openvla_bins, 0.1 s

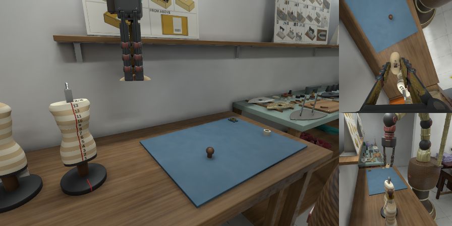R -88 -107 444, 0 92 39, 10 39 -92, 33. Camera 355, 1 -94 -34

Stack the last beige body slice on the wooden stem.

108 125 120 128 108 120 58
